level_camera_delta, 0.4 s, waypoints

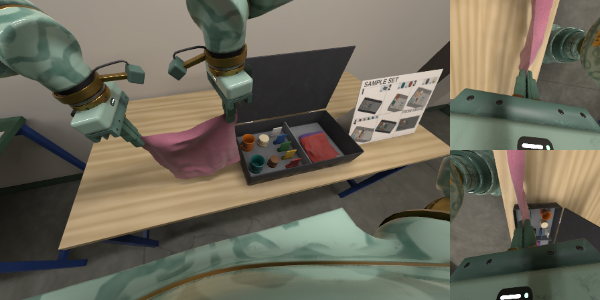R 11 253 278, 7 100 5, -41 -1 91, 2. L -207 280 223, 16 99 3, 20 0 -98, 2. Base. Head -14 55. Camera 604, 0 82 57, 100 0 0

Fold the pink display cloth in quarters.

R505513493497519507498 L497490495497499514499 B500500500
